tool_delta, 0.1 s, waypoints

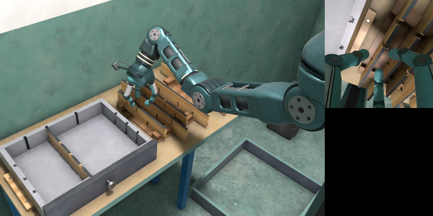R -43 788 953, -4 100 3, 74 1 67, 41, tips 0 -29 152, 25 14 152, -25 14 152. Base. Camera 895, 3 65 76, 100 -5 0

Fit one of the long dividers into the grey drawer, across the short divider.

R503557505499496500501t500499500i500500500m500500500
